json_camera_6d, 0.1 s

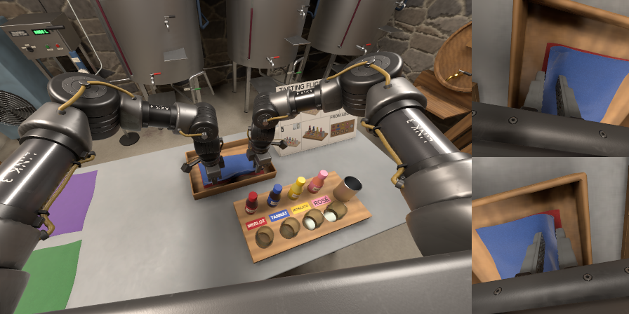R 86 45 718, 0 64 77, 30 73 -61, 18. L -87 87 684, 0 64 77, -30 -73 61, 18. Base. Camera 618, 0 -63 -77
{"right": {"position": [0.086, 0.045, 0.718], "rotation": [0.952, -0.234, 0.195, 0.305, 0.735, -0.606], "gripper": 0.018}, "left": {"position": [-0.087, 0.087, 0.684], "rotation": [-0.953, 0.235, -0.193, -0.304, -0.733, 0.608], "gripper": 0.018}, "base": [0.000, 0.000, 0.000]}

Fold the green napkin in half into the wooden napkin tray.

{"right": {"position": [0.087, 0.045, 0.717], "rotation": [0.952, -0.234, 0.195, 0.305, 0.735, -0.605], "gripper": 0.018}, "left": {"position": [-0.086, 0.088, 0.681], "rotation": [-0.953, 0.235, -0.193, -0.304, -0.733, 0.608], "gripper": 0.018}, "base": [0.000, 0.000, 0.000]}
